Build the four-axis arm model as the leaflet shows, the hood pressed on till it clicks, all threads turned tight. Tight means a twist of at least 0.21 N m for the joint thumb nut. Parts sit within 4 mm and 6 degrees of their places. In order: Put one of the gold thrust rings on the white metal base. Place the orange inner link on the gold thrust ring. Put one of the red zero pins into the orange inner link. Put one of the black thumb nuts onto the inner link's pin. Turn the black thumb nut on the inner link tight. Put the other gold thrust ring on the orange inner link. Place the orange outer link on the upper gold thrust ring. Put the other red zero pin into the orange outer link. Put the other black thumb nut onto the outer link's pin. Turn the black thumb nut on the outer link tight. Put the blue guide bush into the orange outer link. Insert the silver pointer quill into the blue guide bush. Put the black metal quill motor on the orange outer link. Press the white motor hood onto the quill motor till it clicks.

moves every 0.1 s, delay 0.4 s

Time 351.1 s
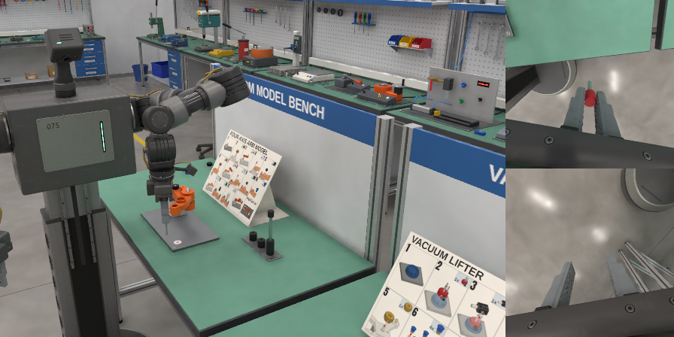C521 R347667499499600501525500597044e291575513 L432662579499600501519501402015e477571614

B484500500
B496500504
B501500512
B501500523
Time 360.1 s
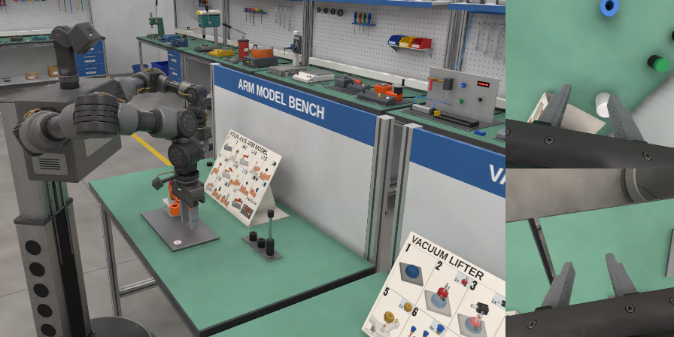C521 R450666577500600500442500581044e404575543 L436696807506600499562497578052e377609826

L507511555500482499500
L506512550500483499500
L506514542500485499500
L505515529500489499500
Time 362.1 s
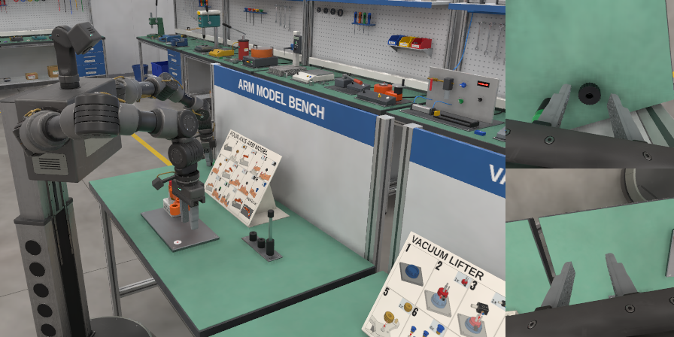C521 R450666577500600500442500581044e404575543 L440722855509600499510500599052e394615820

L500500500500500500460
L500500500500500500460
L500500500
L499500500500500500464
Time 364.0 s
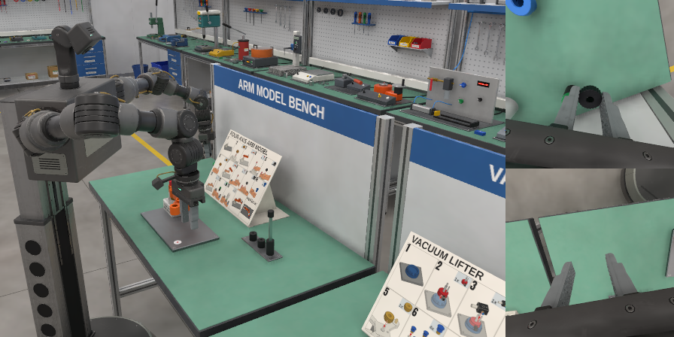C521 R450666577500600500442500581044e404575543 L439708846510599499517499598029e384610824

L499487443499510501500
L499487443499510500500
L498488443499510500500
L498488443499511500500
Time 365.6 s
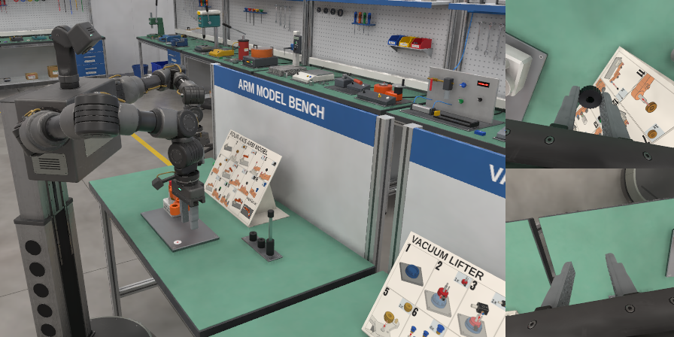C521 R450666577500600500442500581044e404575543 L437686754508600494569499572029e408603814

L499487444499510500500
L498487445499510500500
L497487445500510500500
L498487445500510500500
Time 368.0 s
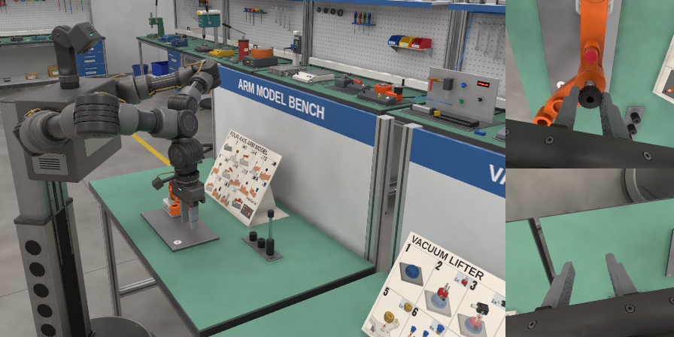C521 R450666577500600500442500581044e404575543 L435680682503599491594500533029e451587741

hold
hold
L500501500500500500517
hold
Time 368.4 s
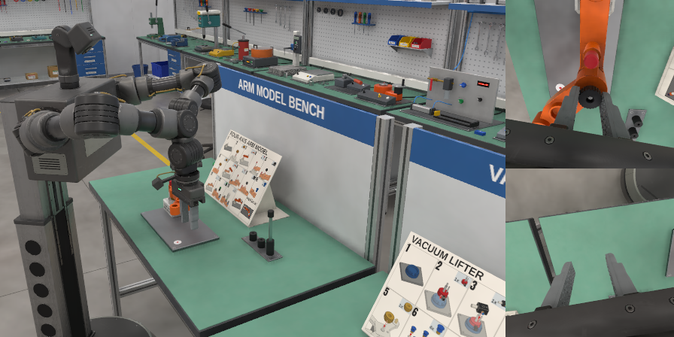C521 R450666577500600500442500581044e404575543 L435683682503599491594500533029e451590741

hold
L500500500
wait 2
L500499501503500501500
L500498502508500503500
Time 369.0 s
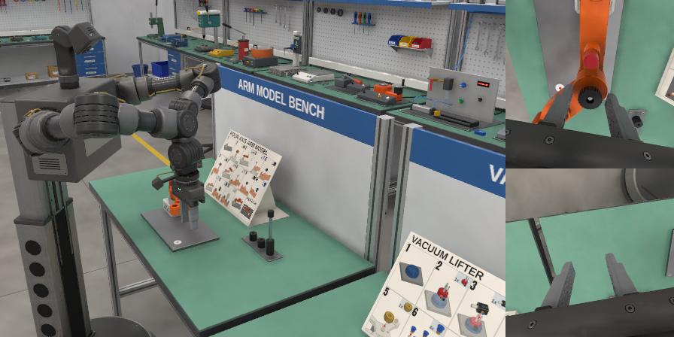C521 R450666577500600500442500581044e404575543 L435683682503599490594500533045e452591741

L500498501509500503460
L500499500505500502460
L500500500501500500460
L500500501500500500471
L500500501500500500500
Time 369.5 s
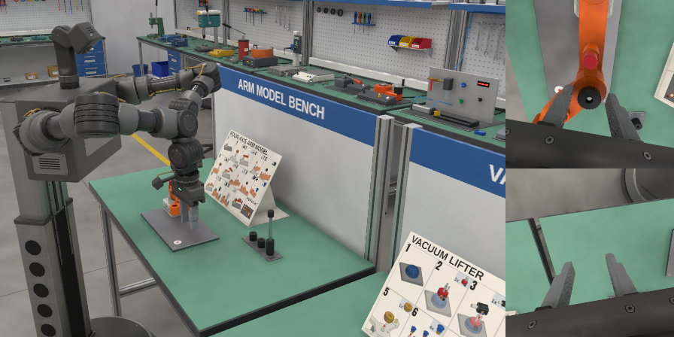C521 R450665577500600500442500581044e404575543 L435683682502600495594500533046e452590738

hold
hold
hold
hold
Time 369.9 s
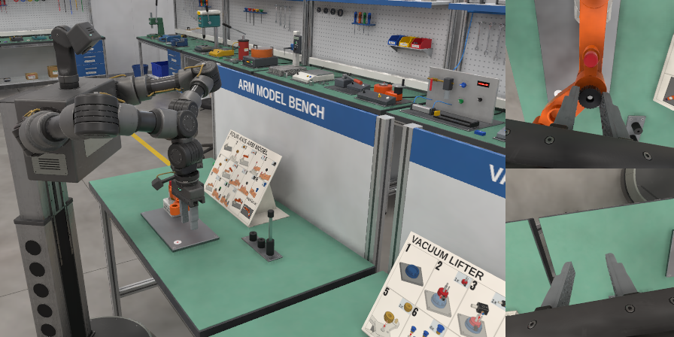C521 R450666577500600500442500581044e404575543 L435683682500600500594500533029e452589735

L500500501500523500500e499495498
L500500501500545500500
L501500501500556499500
L501500501500557499500
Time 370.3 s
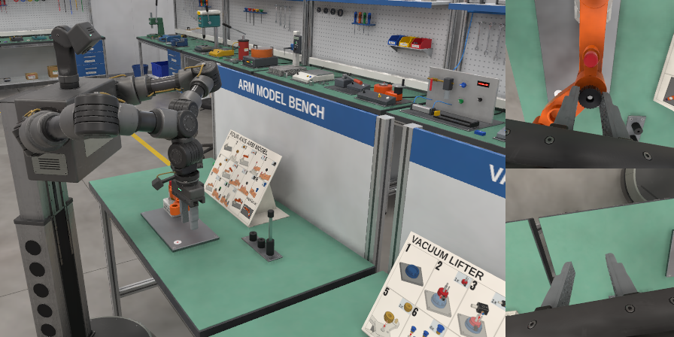C521 R450666577500600500442500581044e404575543 L435683682500600500594500533029e452589735

L501500501500556499500e499495498
L501500501500557499500
L502500501500557499500
L502500501500557499500e499495499
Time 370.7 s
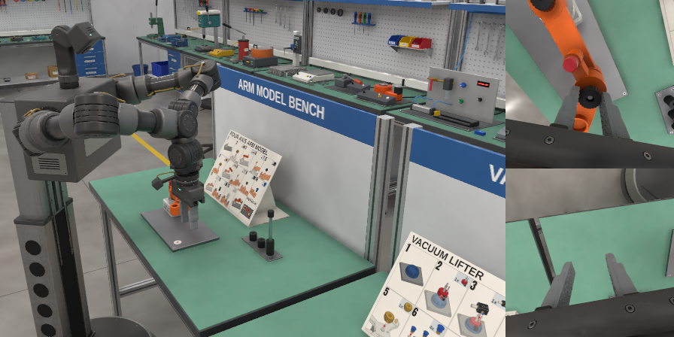C521 R450666577500600500442500581044e404575543 L435683682500600500596500473029e451588735

L502500500500557499500
L502500500500556499500
L502500500500557499500e499495499
L502500499499556500500
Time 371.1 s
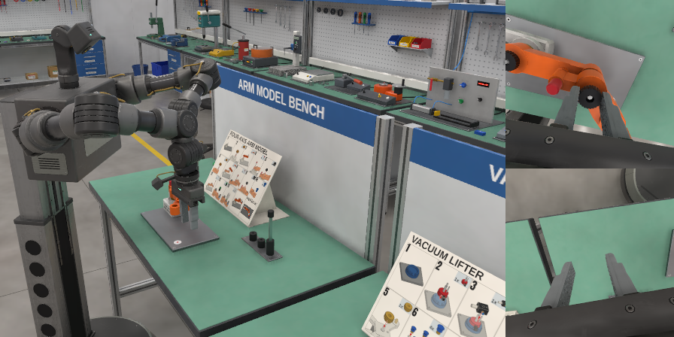C521 R450666577500600500442500581044e404575543 L435683682500600500555500417029e451586734

L502500499499556500500
L502500499499556499500e498494497
L502500499499556499500
L502500498499557500500
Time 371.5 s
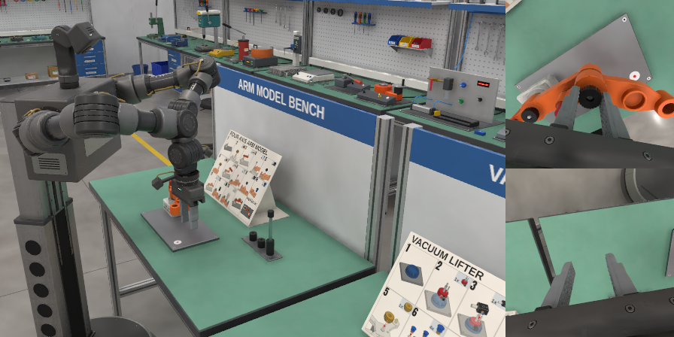C521 R450666577500600500442500581044e404575543 L435683683500600500467500406029e451585733

L502500498500558500500
L501500498499557500500
L501500498499557500500e498494497
L501499498499557500500
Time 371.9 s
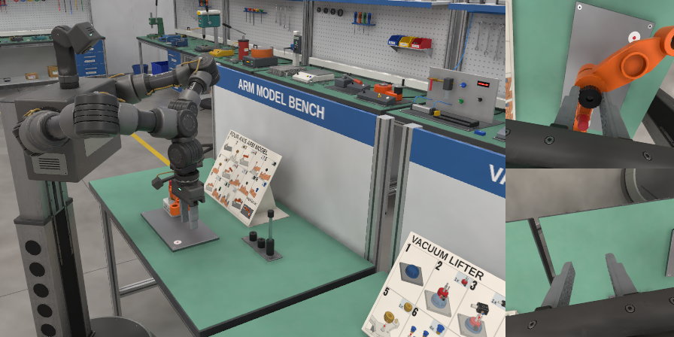C521 R450665577500600500442500581044e404575543 L435683683500600500409500458029e450583733

L500499498500557500500
L500499498500557500500
L500499498499557500500
L500499498499556500500e498495498
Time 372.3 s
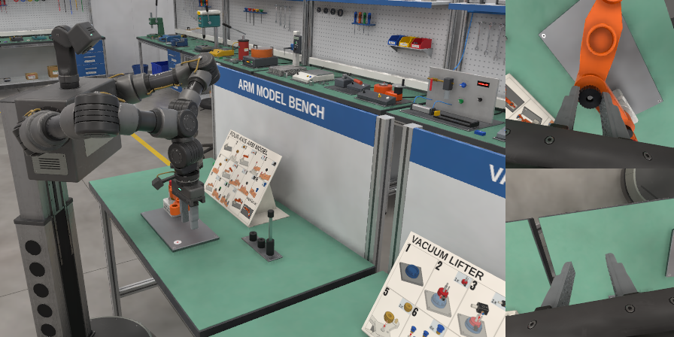C521 R450665577500600500442500581044e404575543 L435683683500600500407500538029e450581732

L500499499500557500500
L500499499500553500500
L499499499500534500500
L499499499500513500500
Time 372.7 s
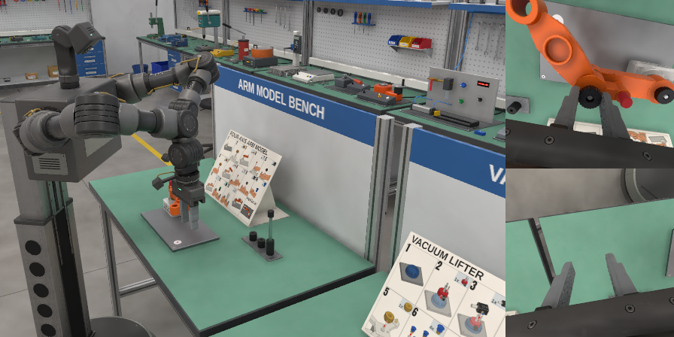C521 R450666577500600500442500581044e404575543 L435683683500600500464500593029e450580732

hold
hold
L500499500500500500510
L499499500500500500508
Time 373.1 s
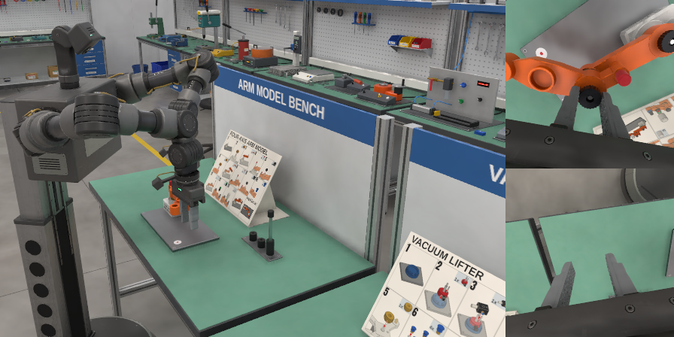C521 R450666577500600500442500581044e404575543 L435683682500600500524500597029e449579731

hold
L500500500
L501500500500496500500
L500500500500477500500
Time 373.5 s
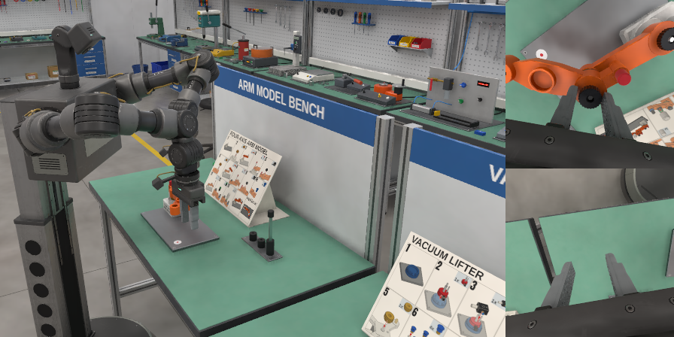C521 R450666577500600500442500581044e404575543 L435683682500600500525500597039e449579731

L500500500500456500500e501502502
L500500501500445500500
L500500501500443500500
L499500500499442500500e501503502
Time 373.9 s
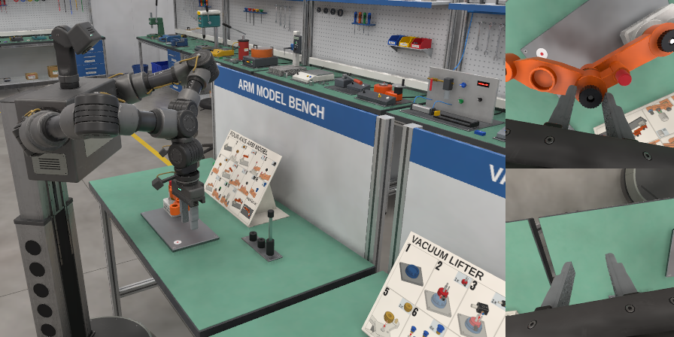C521 R450666577500600500442500581044e404575543 L435683682500600500519500598037e449578731

L500500500499443500500
L500500500500442500500
L500500500500442500500
L500500500500443500500e500501500
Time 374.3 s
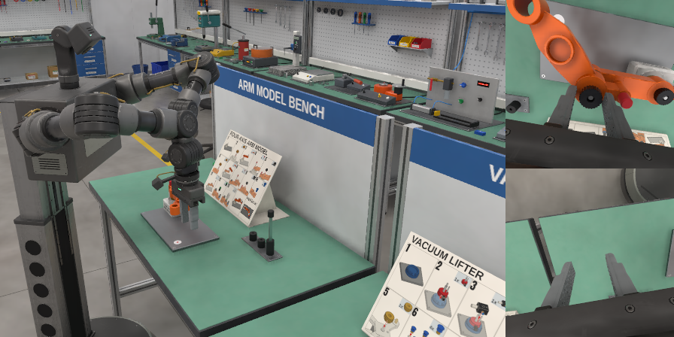C521 R450666577500600500442500581044e404575543 L435683682500600500445500583037e449580731

L499500500500443500500
L499500500500443500500
L499500500500442500500
L500500500500443500500
